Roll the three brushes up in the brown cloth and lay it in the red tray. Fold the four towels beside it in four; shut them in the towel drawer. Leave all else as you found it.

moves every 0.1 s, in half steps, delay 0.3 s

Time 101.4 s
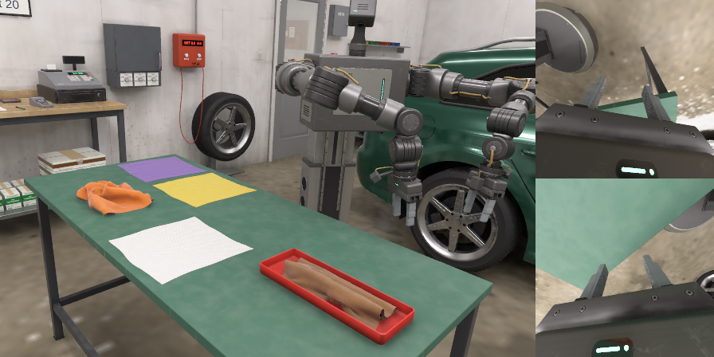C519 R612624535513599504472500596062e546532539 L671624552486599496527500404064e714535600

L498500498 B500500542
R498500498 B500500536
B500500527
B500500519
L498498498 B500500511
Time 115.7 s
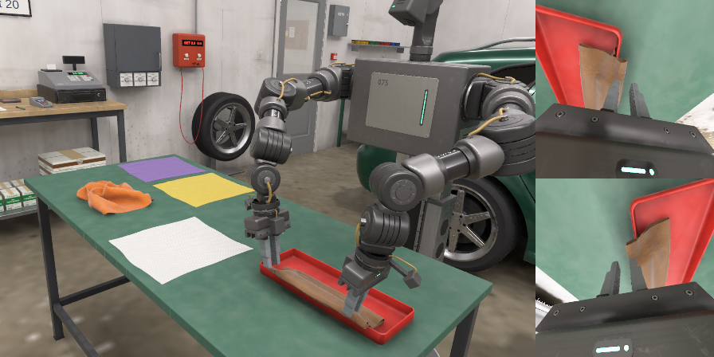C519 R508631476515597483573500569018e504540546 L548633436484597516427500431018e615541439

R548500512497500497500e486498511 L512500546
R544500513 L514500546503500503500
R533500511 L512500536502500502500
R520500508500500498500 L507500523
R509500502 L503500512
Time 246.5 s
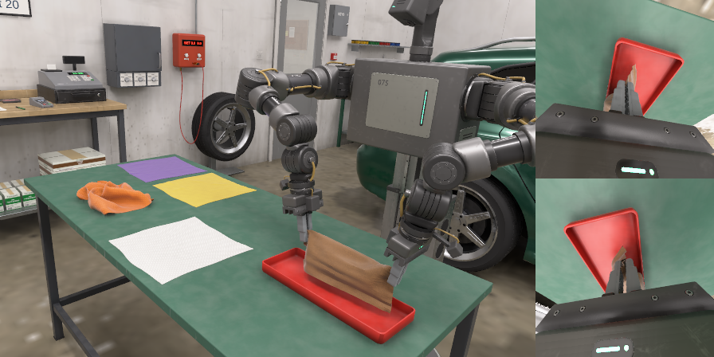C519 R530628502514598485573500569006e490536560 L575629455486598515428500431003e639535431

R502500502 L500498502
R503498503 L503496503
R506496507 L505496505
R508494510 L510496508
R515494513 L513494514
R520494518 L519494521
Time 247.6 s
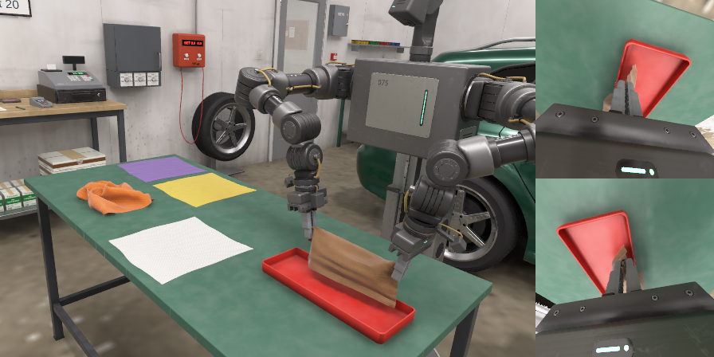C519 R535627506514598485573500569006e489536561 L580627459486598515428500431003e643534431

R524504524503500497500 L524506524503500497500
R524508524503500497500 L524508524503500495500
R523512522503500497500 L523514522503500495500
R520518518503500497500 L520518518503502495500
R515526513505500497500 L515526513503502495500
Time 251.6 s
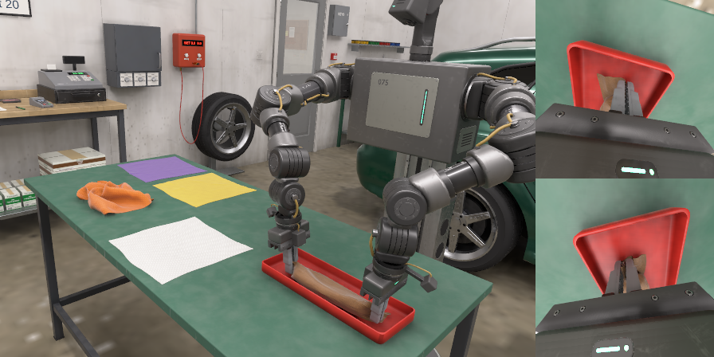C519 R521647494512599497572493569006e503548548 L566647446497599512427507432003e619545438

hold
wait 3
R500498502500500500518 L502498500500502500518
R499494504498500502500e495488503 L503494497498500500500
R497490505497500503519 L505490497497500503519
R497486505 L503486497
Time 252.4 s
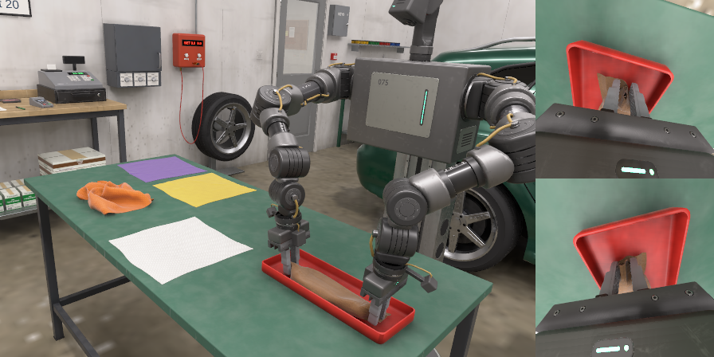C519 R521647494512599497572493569019e503548548 L566647446497599513428507431018e619545438

R497478505496500501504 L504478501499500504510
R497466505492500502500 L504464499500500508500
R497454505490500502500 L506452501498500511500e537464484
R503442505490500500500 L507442505500500510500
R507436505489500498500 L504438511502500510500
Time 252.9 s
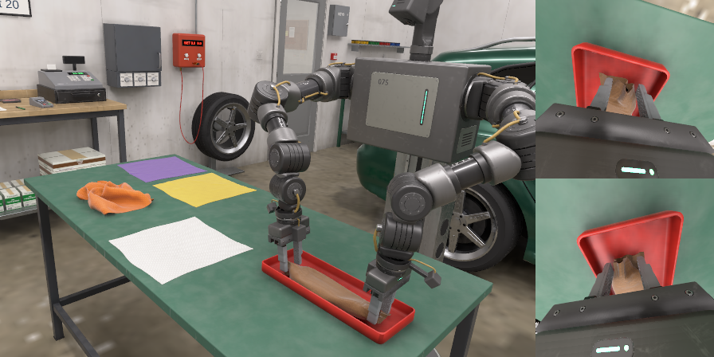C519 R521643495510599494573497569042e499544551 L567643445494599511428503431042e624542436

R510436506491500498500 L503438514502500508500
R511440504493500497500 L499440516502500508500
R513446501493500497500e487460515 L498444519504500507500
R515456501e490468510 L498456517e516484497
R512468499496500499500e495478507 L497470513503500503500e508484498
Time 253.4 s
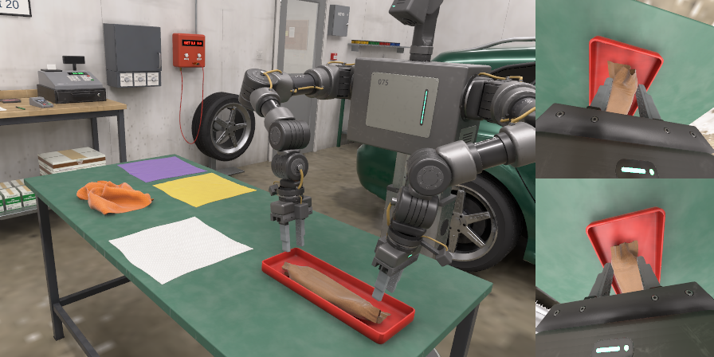C519 R522630496511598486573502569042e493537556 L568630447487599511428498431042e631535433

R508482500 L498482509
hold
hold
hold
hold
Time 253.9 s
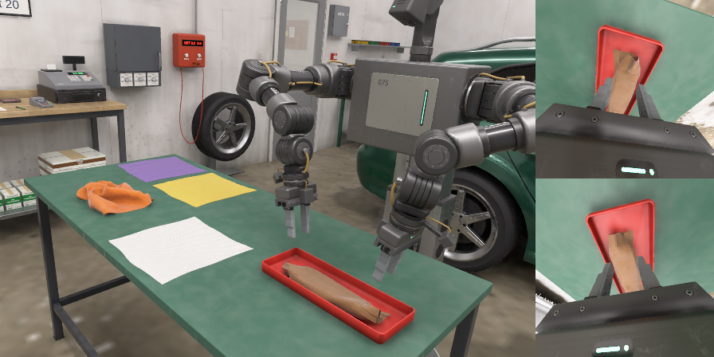C519 R524621496512598483573504569042e491530559 L567621450483598513428497431042e635530432

B500500497
B500500491
B500500484
B500500477
R498500502 L498500502 B500500471
R498500502 L498500502 B500500464
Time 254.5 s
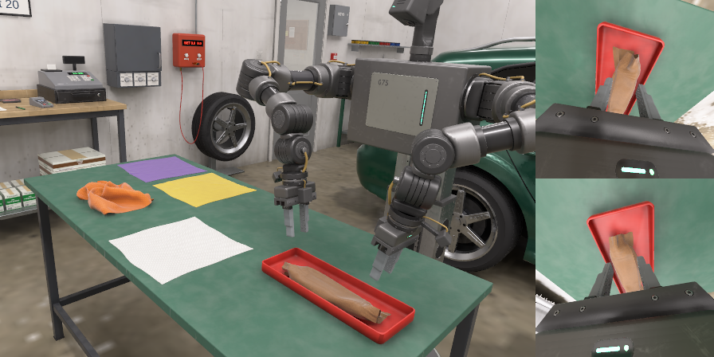C519 R523621498511598483574503567042e490530562 L564621451484598513426497433042e631530432

L498500502 B500500458
R498500502 B500500452
B500500446
L498498502500502500500 B500500441
B500500436
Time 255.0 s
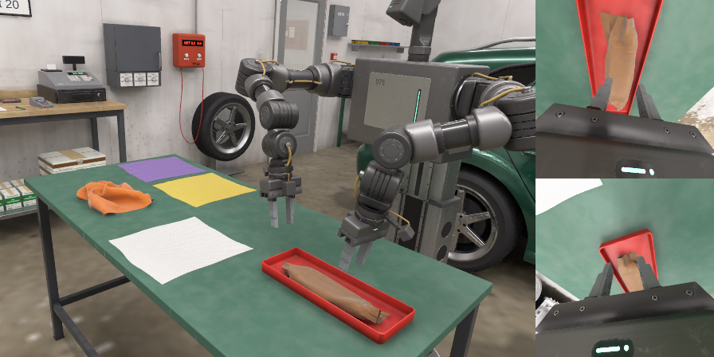C519 R513621510509598481582503558042e489530575 L549621459485598515419497442042e616530432

B500500432
R500498502 B500500427
L498500502 B500500425
B500500421
B500500419
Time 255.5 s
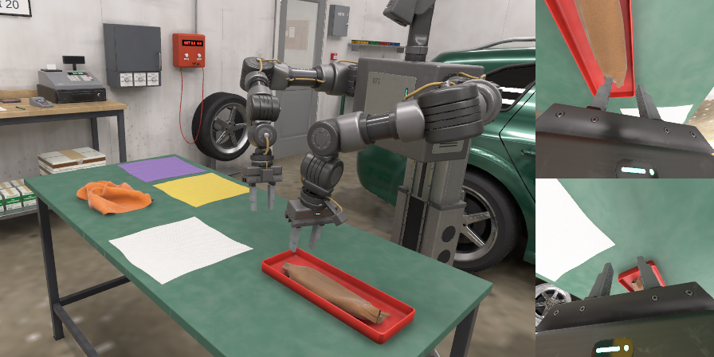C519 R498621541504598480594503535042e491530612 L519621483490598519406497465042e574530439

B500500416
B500500415
B500500413
R500500502 B500500413
B500500413
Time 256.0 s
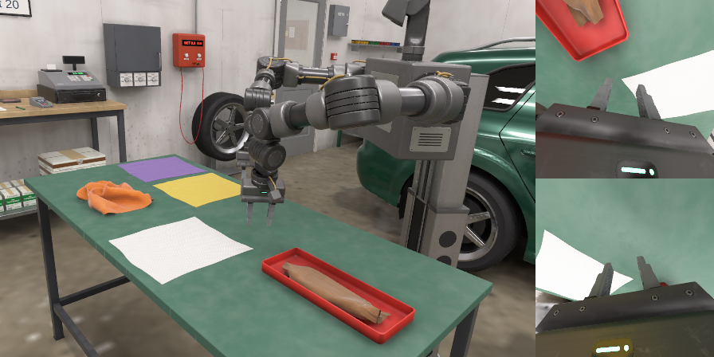C519 R491621576498598479600503508042e502530642 L496621514495598521400497492042e541530455

B500500414
B500500414
B500500415
B500500417
B500500421
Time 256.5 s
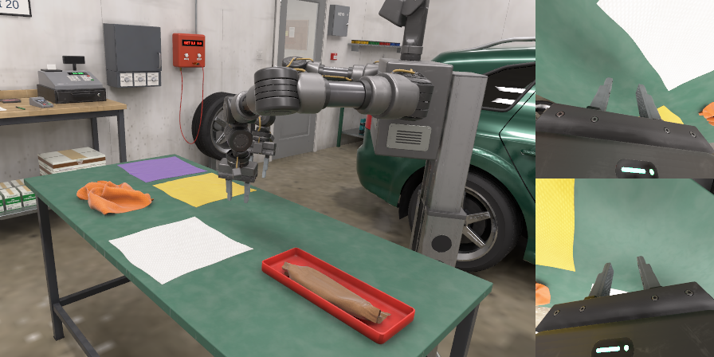C519 R496621622491598481596503474042e533530683 L480621562503598521404497527042e499530495

B500500426
B500500429
B500500433
B500500437
B500500442
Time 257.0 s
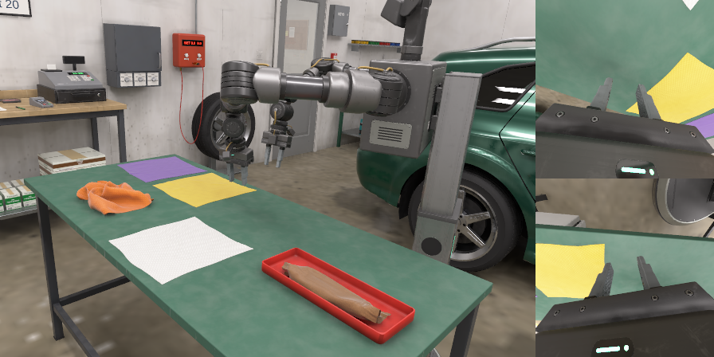C519 R511621654487598484586503450042e558530702 L479621600508598520414497551042e482530526

R500500498 L500500498 B500500447
B500500454
L499500496 B500500459
B500500466
R500498498 B500500472
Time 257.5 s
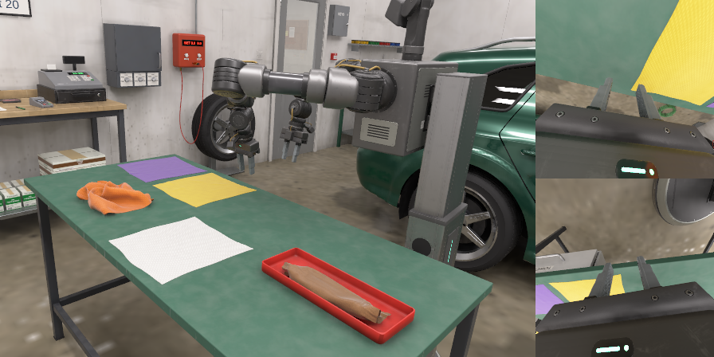C519 R528621676484598487574503432042e586530713 L486621630512598517427497568042e472530559

B500500479
R498498498 B500500486
R498500498 L499498496 B500500493
B502500498
B509500500
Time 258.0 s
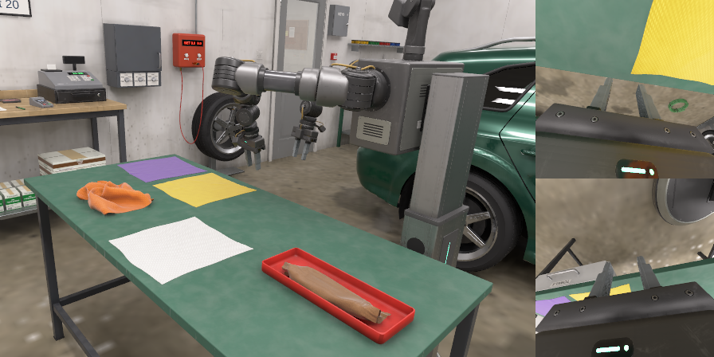C519 R539621686482598489566503425042e603530716 L492621645514598516435497576042e470530578

B518500500
L497504505500498500500 B528500500
B536500500
B544500501
B550500501
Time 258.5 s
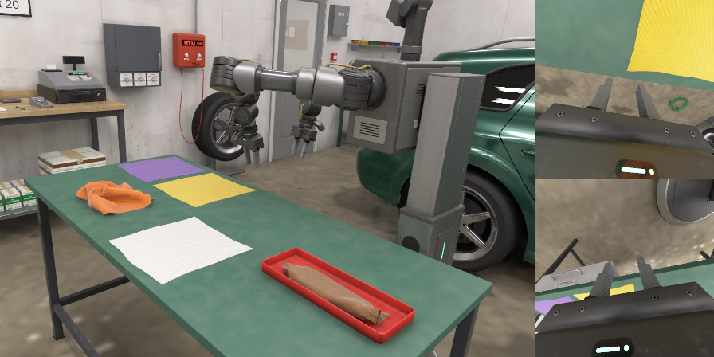C519 R536621689482598489565504424042e601530719 L489621648514598516435496576042e468530581

B557500500
B561500500
B566500500
B568500500
B570500500
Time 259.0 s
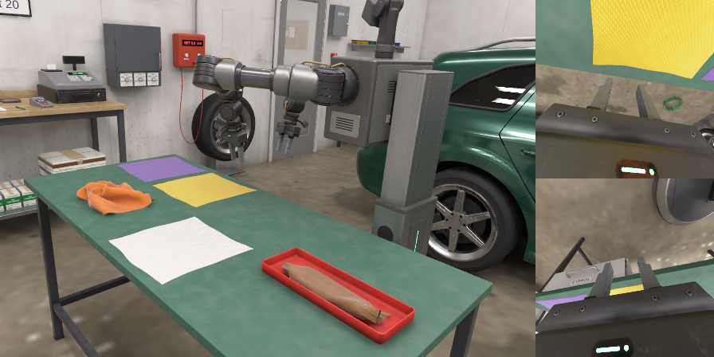C519 R517621711482598489565504424042e581530742 L469621670513598517434496575042e448530604

L500500500 B569500500
B569500500
B567500500
B563500500
B559500499
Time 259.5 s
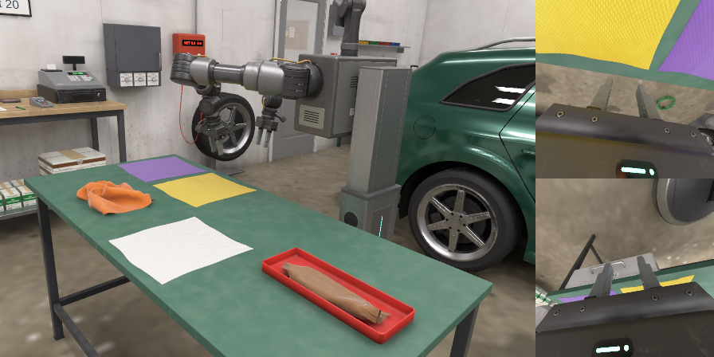C519 R495621736482598489565503424042e562530764 L448621695514598516434497575042e429530626

B553500499
B547500500
B538500500
B530500500
B522500500
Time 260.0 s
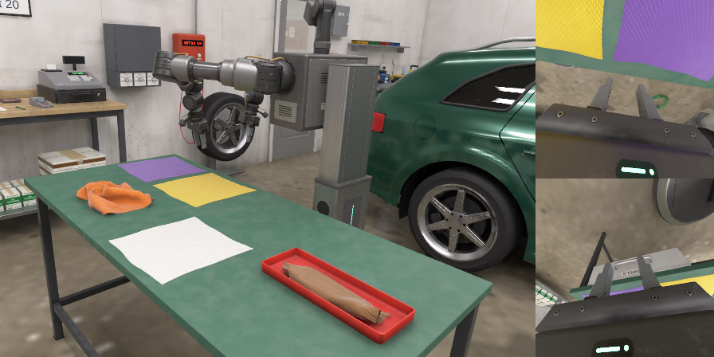C519 R474622760482598489565503424042e540530788 L427622719514598516434497575042e407530650

B513500500
hold
hold
hold
hold
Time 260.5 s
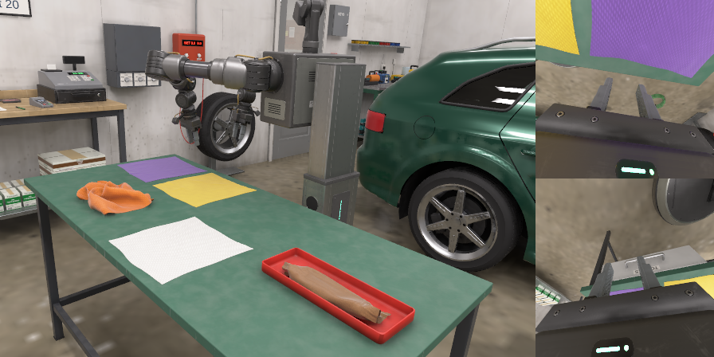C519 R466622769482598489565503424042e531530799 L418622728514598516434497575042e397530662

hold
R498506500500496502500
R500510498501492504500
R503520495500486508500
R503530495499480513500
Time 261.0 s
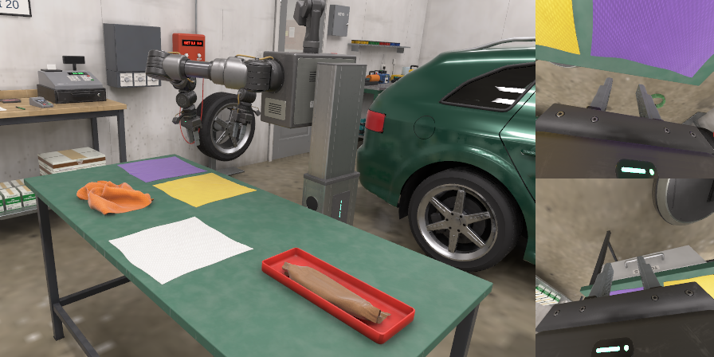C519 R466621769482598489565503424042e531530799 L419622728514598516434497575042e397530661

R503542493500474518500
R500546492500470520500
R500548490500468520500
R499546488498466521500
R499546488499466523500
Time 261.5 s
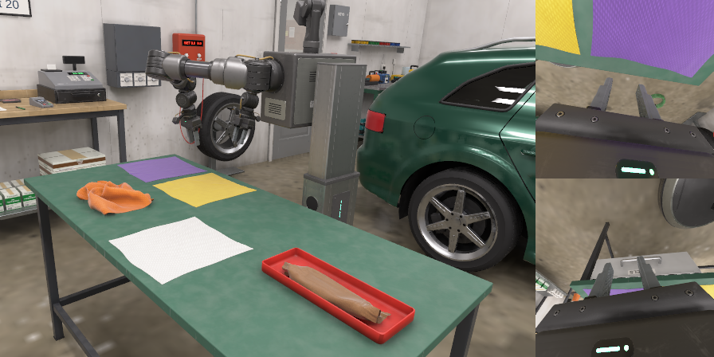C519 R466628768475596486576511435042e534535801 L419621728514598516434497575042e397530661

R499544488499468523497
R499544488501468522500
R499542486501468522500e519536504
R499542486501466522500
R497540486498466521496
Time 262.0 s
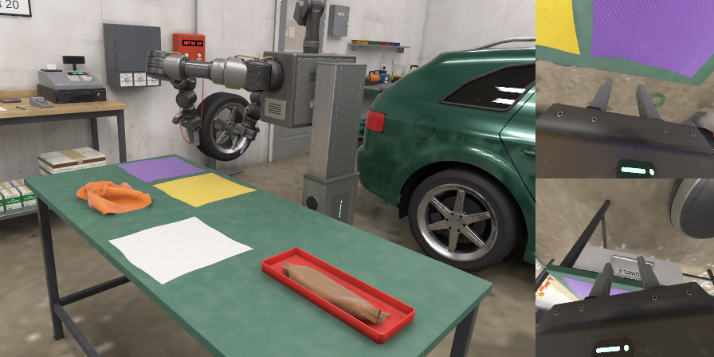C519 R466640764462589476588526461042e542548805 L419621728514598516434497575042e397530661

R499540486498466521500
R499538486501468522500
R499538484501468522500
R498536482501468522500
R496534482501470524500
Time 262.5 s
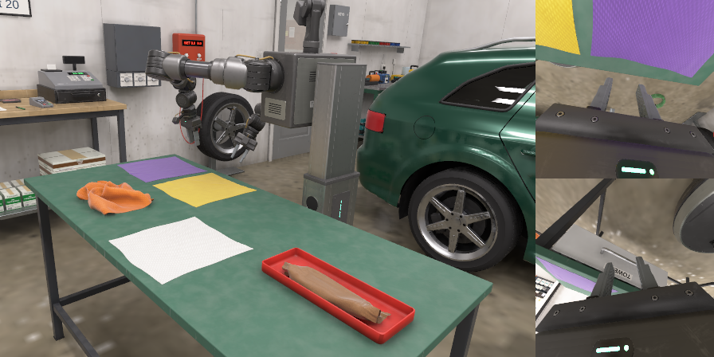C519 R466649761456583465590541484038e544555805 L419621728514598516434496575042e397530661

R496534482502474528500
R496532480502478530500
R494530481503480532497
R491528479503482534500
R491528475503482534500
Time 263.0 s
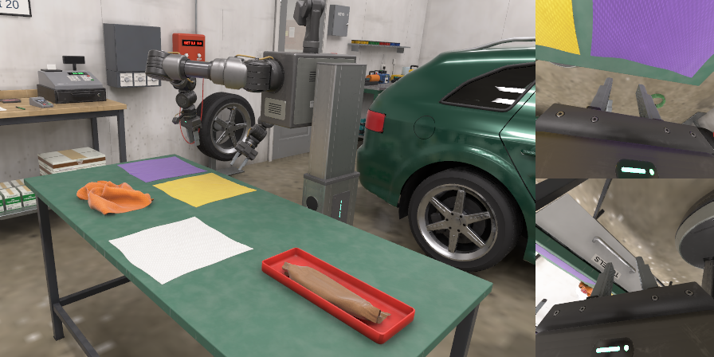C519 R465658757450573454581559506038e546565802 L419621728514598516434497575042e397530661

R488526472503480534500
R483526471503480534500
R481526469501480535500
R478528466501482535500
R472528465501482535500
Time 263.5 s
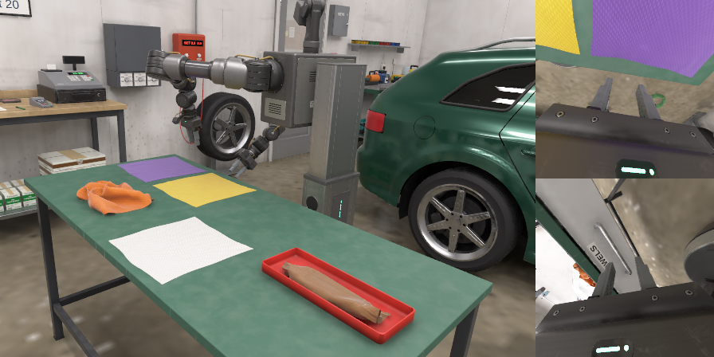C519 R462666751439558446557580521035e549579796 L419621728514598516434497575042e397530661

R465528462501484533500
R458526456497490525500
R453524451494496518500
R459516460492500510500
R472510473493502506500
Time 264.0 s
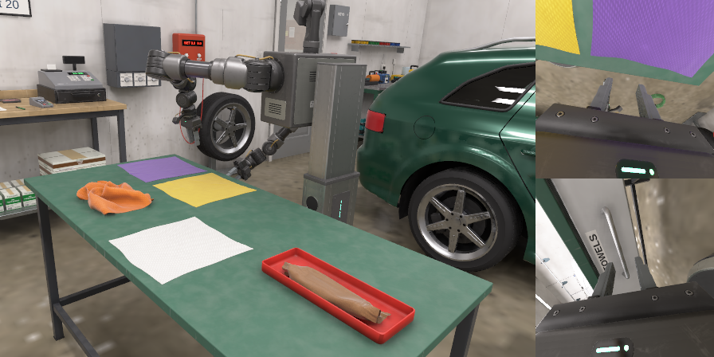C519 R454672742434540437530591527035e544594781 L419621728514598516434496575042e397530661

R487504488497502503500
hold
hold
hold
hold
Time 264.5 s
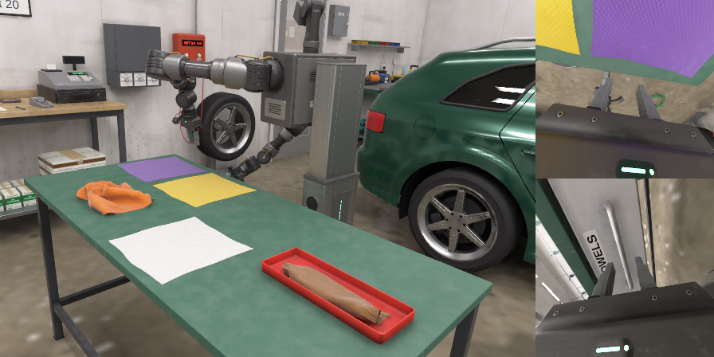C519 R448675736432534435525594523035e539600770 L419621728514598516434496575042e397530661

R495502497
R490504492
R481508479
R474512473500500500497
R466514466
R467514468502500500500
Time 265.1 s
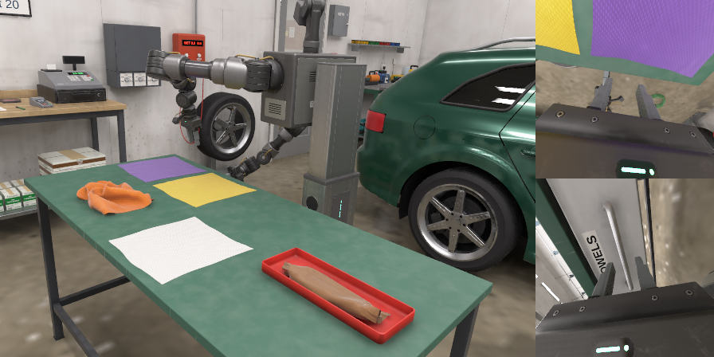C519 R447675735432534435525594523035e539601769 L419621728514598516434497575042e397530661

R474510475
R484506485
R493504495
R498502498
hold
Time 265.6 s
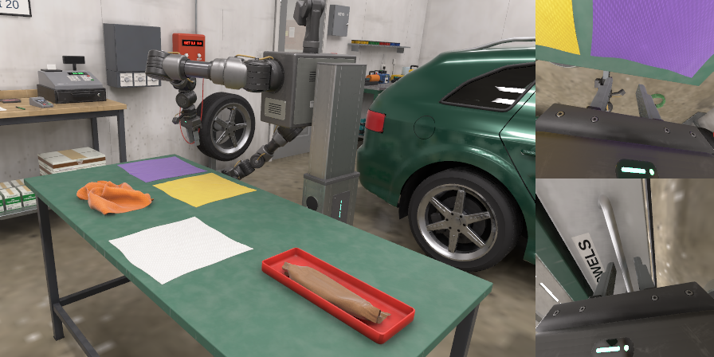C519 R440678728432534435525594524032e530604751 L419621728514598516434497575042e397530661

R500500500500500500467
hold
hold
hold
hold
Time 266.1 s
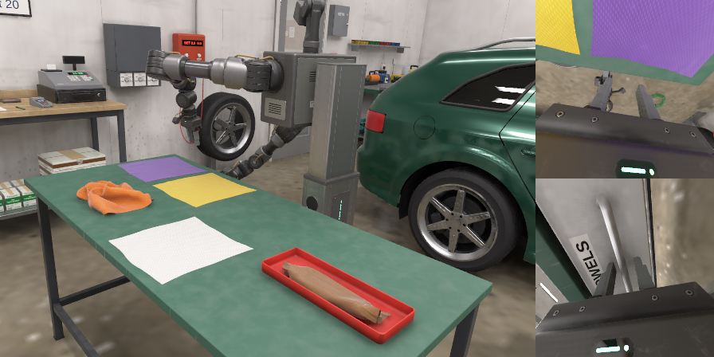C519 R440679728432534435525594524032e529604748 L419621728514598516434497575042e397530661

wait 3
R502502502
R503502503
R508502507
R511502512
R516502515
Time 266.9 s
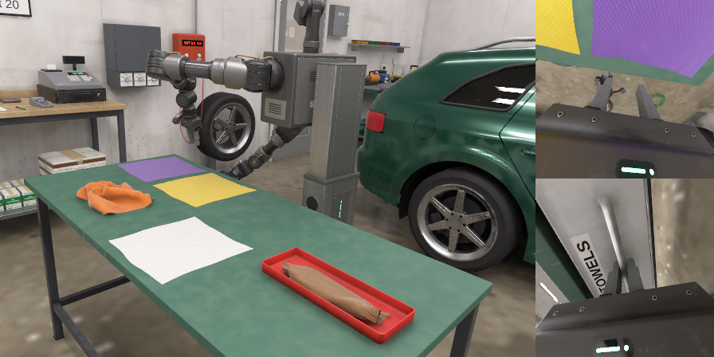C519 R440678728432534435525594524011e529604748 L419621728514598516434496575042e397530661

R518502519
R521502520
R523502522
R523502522 L505498503
L505498503
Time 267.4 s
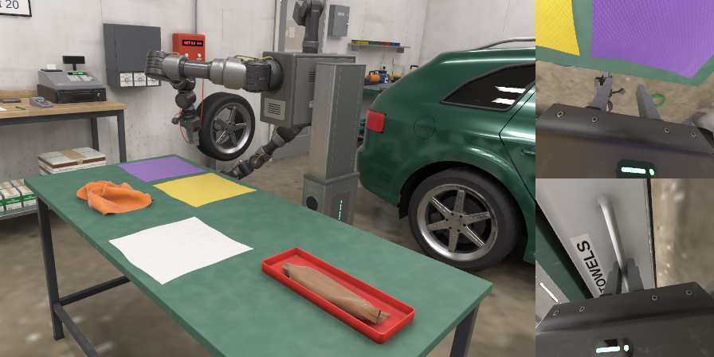C519 R440678728432534435525594524011e531604753 L418622728514598516434497575042e397530661

hold
L502498500
hold
R511502512
R516502515
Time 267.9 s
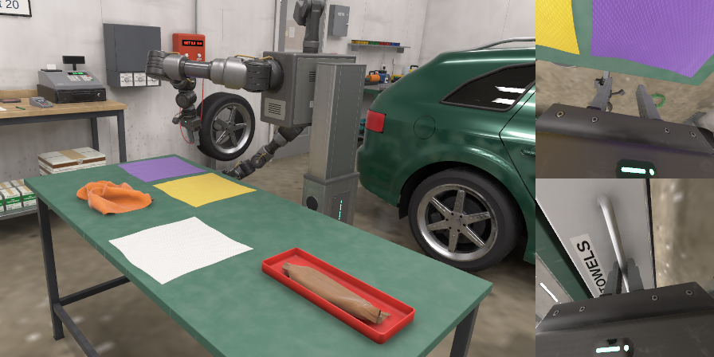C519 R442678730432534435525594524011e532604755 L419622728514598516434497575042e397530662

R523502522
R533502532
R543502540
R549502549
R554502552
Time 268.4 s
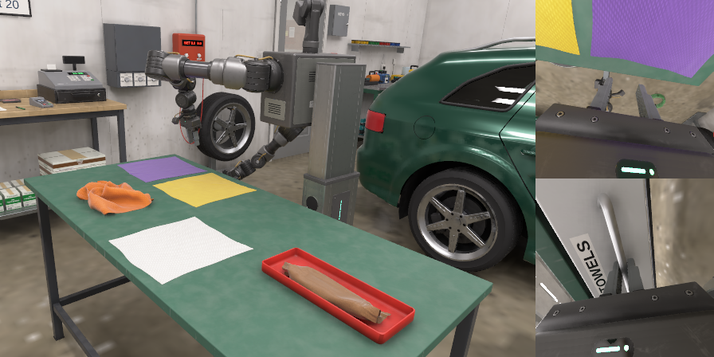C519 R442678730432534436525594524011e533604757 L419622728514598516434497575042e397530661

R554502552
R554502552
R554502552
R554502552
R554502552
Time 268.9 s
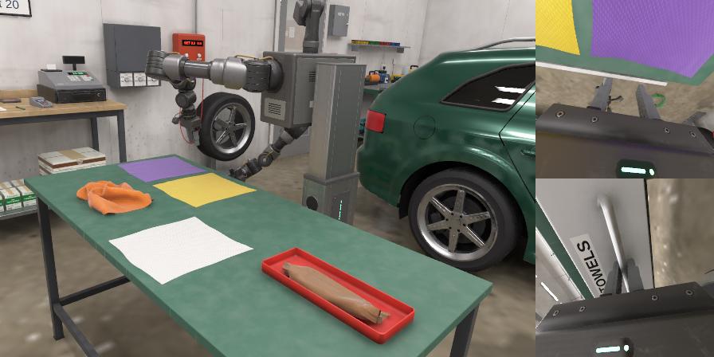C519 R451678738431534436525594524011e541602768 L419621728514598516434497575042e397530661

R554502550
R554502552
R554502552
R554502552
R554502552
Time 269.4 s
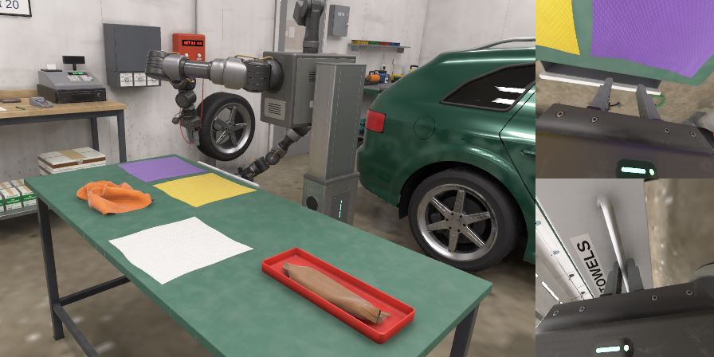C519 R461678748431534436524594524011e549601777 L419621728514598516434497575042e397530661

R554502552
R554502552
R554502552
R554502552
R554502550
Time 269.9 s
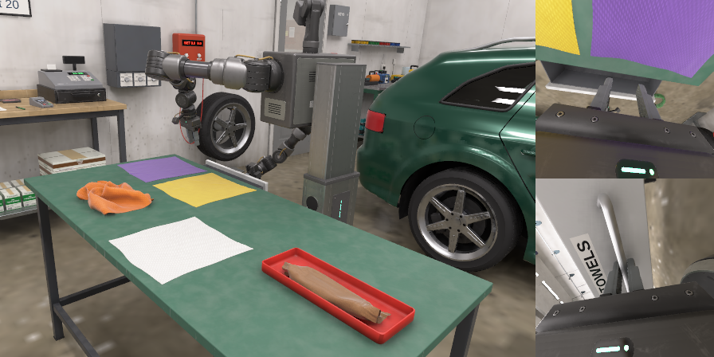C519 R471678757431534436524594523011e556600783 L419621728514598516434497575042e397530661

R551502548
R549502545
R541502538
R533502530
R523502522
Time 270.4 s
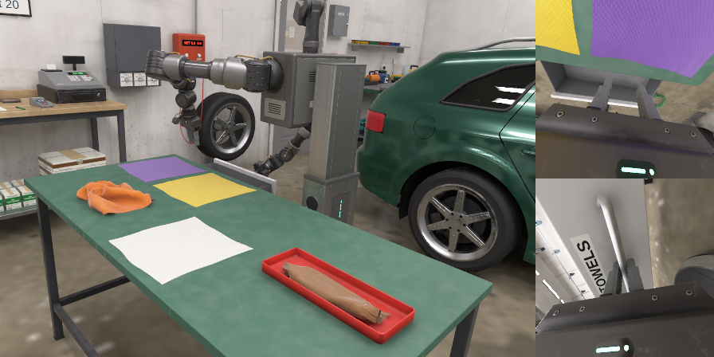C519 R481678767432534435524594523011e563599787 L419621728514598516434497575042e397530661

R518502517
hold
hold
hold
R515502513
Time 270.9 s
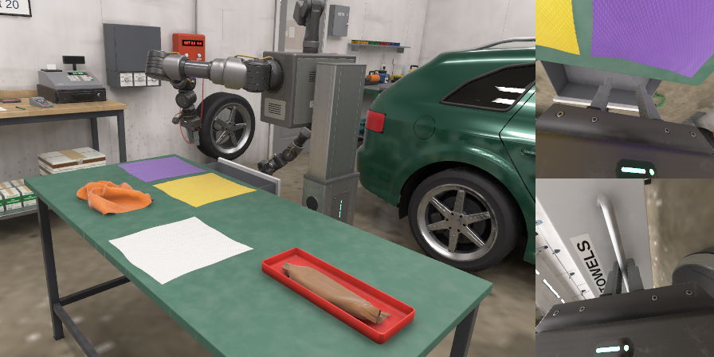C519 R485678771432534435524594523011e566598788 L419621728514598516434497575042e397530661

hold
R518502517
R520502518
R523502522
R523502520
hold
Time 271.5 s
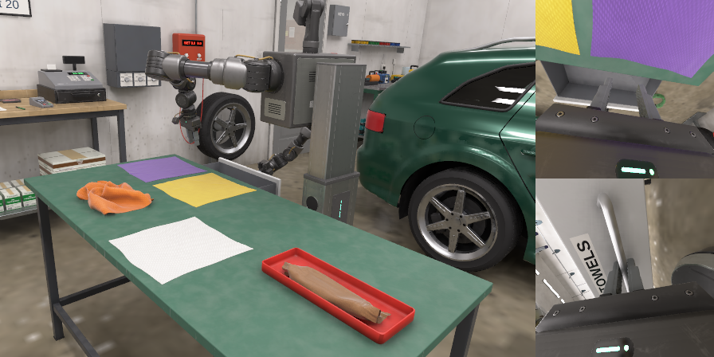C519 R486678772432534435524594523011e566598788 L419621728514598516434497575042e397530661

R515502513
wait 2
R515502513
R517502515
R520502518
R523502522
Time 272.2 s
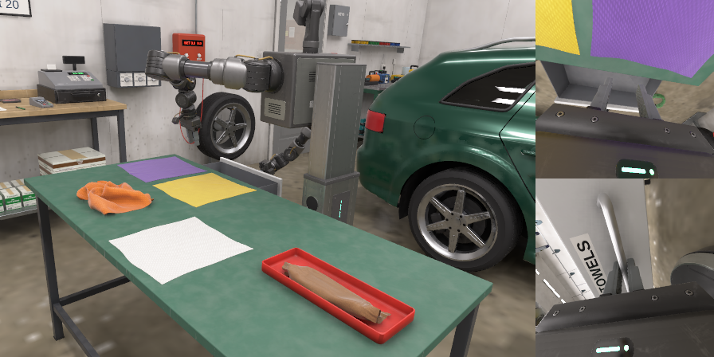C519 R487678773432534435524594523011e567598789 L419621728514598516434497575042e397530661

R528502525
R531502528
R531502528
R531502528
R530502526
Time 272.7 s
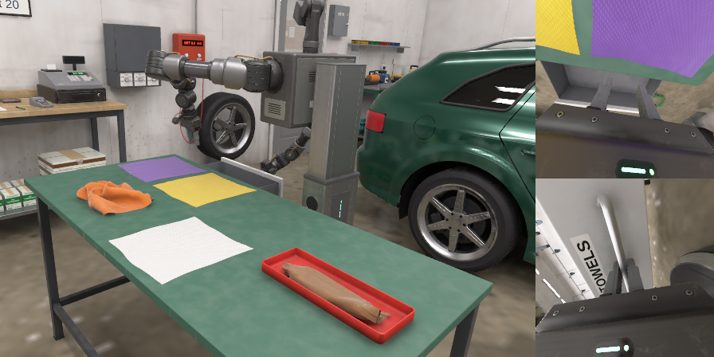C519 R489678775432534435524594523011e568598789 L419621728514598516434497575042e397530661

R530502526
R530502526
R531502528
R531502528
R531502528
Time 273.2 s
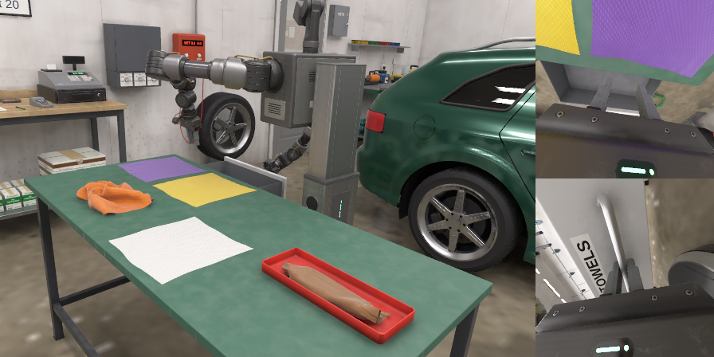C519 R493678779432534435524594523011e570598790 L419622728514598516434497575042e397530661

R528502527
R526502525
R523502520
R520502516
hold
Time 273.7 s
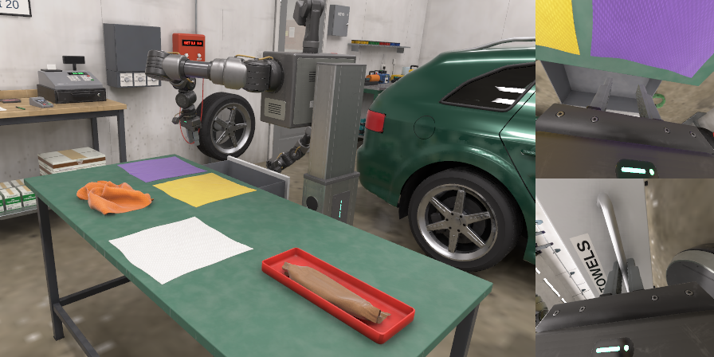C519 R497678783432534435524594523011e572598790 L419621728514598516434497575042e397530661

hold
R513502512
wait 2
R506502507500502498522
R501502504
R506500507
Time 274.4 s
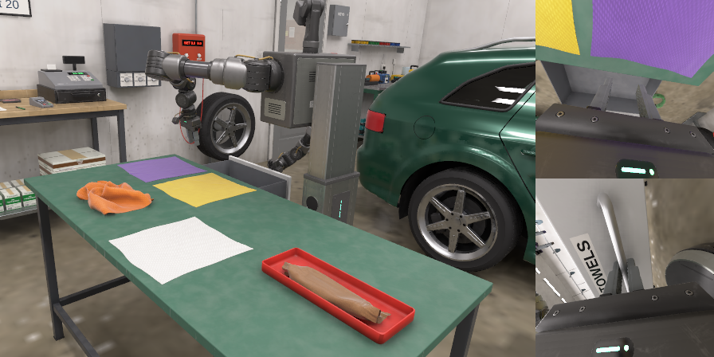C519 R499678784432534435524594523011e572598790 L419621728514598516434497575042e397530661

R510494510
R526488525
R537480537502500498500 L499500496
R532466536502504489500
R521454522501508477500
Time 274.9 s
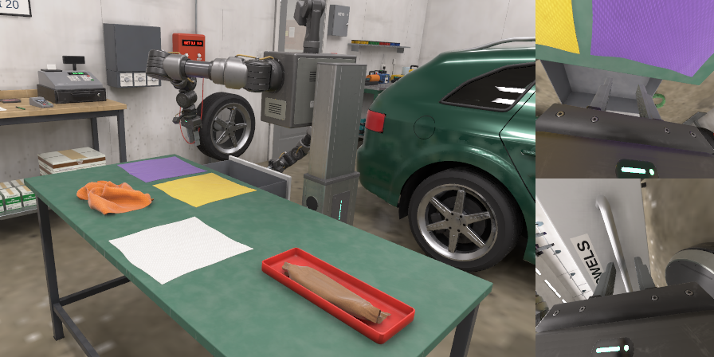C519 R500678785431534436525594523033e573598791 L419621728514598516435497576042e397530662

R511442514501512469500 L500500502
R508436509500512463497
R504434507500514463500 L500500500
R503432505500514463500e524404544
R503436505500514463500e521416532
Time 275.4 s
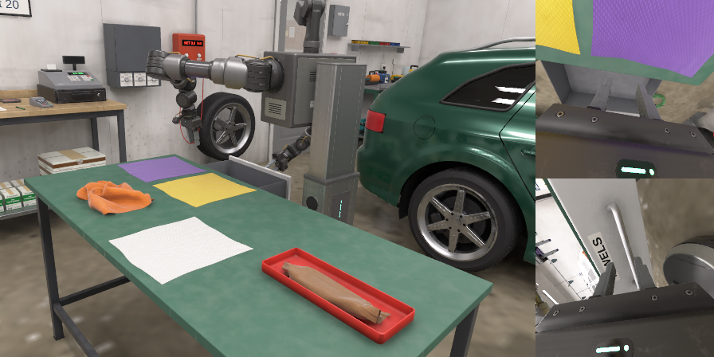C519 R506668792434545440541589522033e583577807 L419621728514598516434497575042e397530661

R501440506501516465500
R495444503502522471500
R488448501501528475500
R479450496500530480497
R472450492500532480500
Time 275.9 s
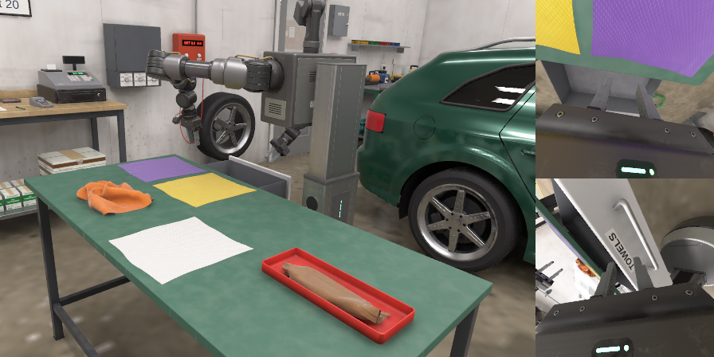C519 R507654794442562448566574516030e587560814 L419621728514598516434497575042e397530661

R466450485502532479500
R463452481502534479500
R458454478502534479500
R458458476500532480500
R456462475500532480500e437466501
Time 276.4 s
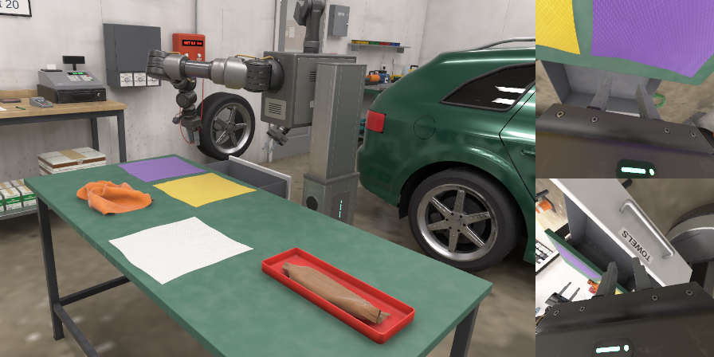C519 R501641792444575464581558495027e589548816 L419621728514598516434497575042e397530661

R454468475502534479500 L498502500
R454472475502534479500 L496504501498500500500
R454476475502532479500 L496506499497500503496
R456482477499532478500 L494506501495500503500
R458488478499530476497 L492506502495500503493
